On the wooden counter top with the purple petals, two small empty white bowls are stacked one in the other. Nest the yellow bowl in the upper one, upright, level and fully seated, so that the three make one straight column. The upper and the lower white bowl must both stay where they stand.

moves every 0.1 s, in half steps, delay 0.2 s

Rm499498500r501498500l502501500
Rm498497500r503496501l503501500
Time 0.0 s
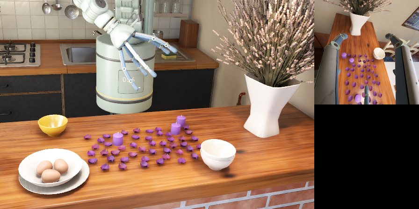C524 R508599547576564491458537417182t500400692i595469692m559581692r441581692l405469692e440515594

Rm498497500r511485505l503501500
Rm497496500r511485505l504501500
Rm497496500r511485504l505502500
Rm497495501r511485503l505502501
Rm496495500r511485502l506502500
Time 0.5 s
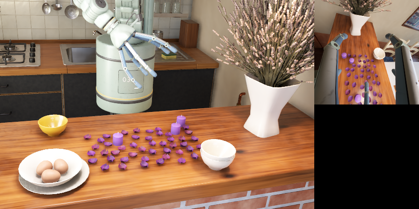C524 R508599548576564491459538417170t500400692i595469692m555575692r453565696l411471692e440515594

Rm496495500r511485501l506502500
Rm497495500r511485500l505502500
Rm496495500r511485500l506502500
Rm496495500r511485499l506502500
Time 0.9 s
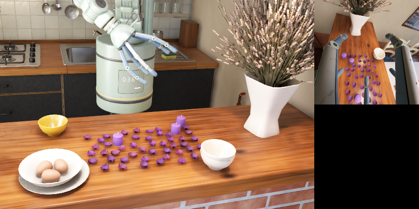C524 R508599548576564491459538417148t500400692i595469692m550569692r467546699l419474692e440515594

Rm496495500r511485498l506502500
Rm497496499r511485497l506502499
Rr510486496
R496502499500504500500r510487496
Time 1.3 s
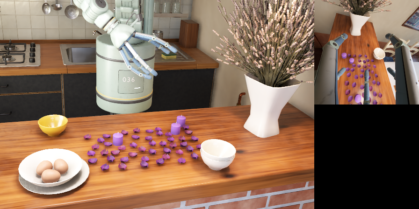C524 R508599548576564491459538417126t500400692i595469692m545562692r481526697l426476692e440515594

R487506499503508500500r508488497
R475510497504514499500r507491497
R462514493506522500500
R450516491506530500500
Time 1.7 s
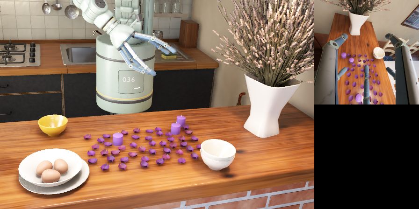C524 R506600547576564489455539419111t500400691i595469692m544560691r494509693l430477691e437516596

R442518491508534500500
R438520492508536500500
R435518492508536500500
R436516493508536500500
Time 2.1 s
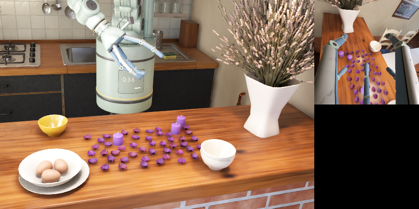C524 R495603545573564476439543433108t500400691i595469692m544560691r496505691l430477691e430518603

R436516493508536500500
R438516495510536499500
R435514495510536501500
R435514495510536501500
